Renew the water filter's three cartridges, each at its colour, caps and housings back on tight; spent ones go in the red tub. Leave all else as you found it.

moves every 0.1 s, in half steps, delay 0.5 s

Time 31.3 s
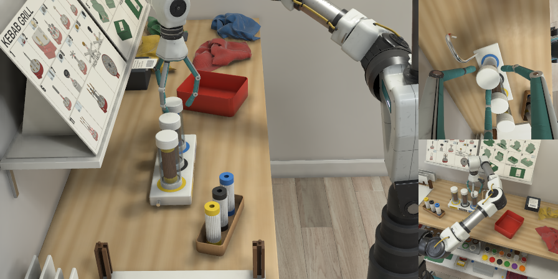C533 R458715628496600499564502423071t500458699i536521700m464521699e534648681

hold
Rt500502500i497499500m502499500
R501498496500498500500t500505500i495498500m504497500
R501498496500496500500i495497500m504497500
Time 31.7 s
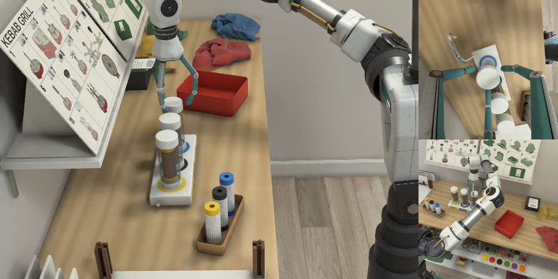C533 R458715628500600500564500424071t500458699i536521700m464521699e532648679

Rt500504500i496497500m504498500
R501498496500496502500t500504500i496497500m504498500
Rt500504500i495497500m504498500
R502498498500496500500t500504500i495497500m504498500
R502496498500496500500t500499500i499500500m504497500
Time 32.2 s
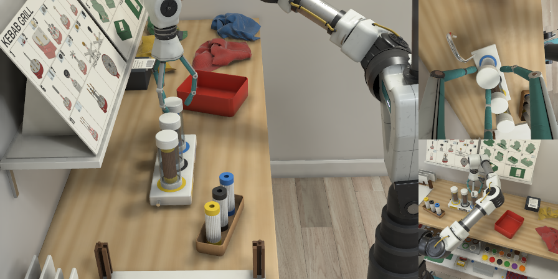C533 R458715628500600500565500424064t500462699i533519700m466519699e532648679

R502498498500490500500t500507498i490494497m510494497
R502498498500482500500t500516496i479487493m520489494
R502496498500472500500t500524494i471482490m528484491
R502496498500464500500m528485491
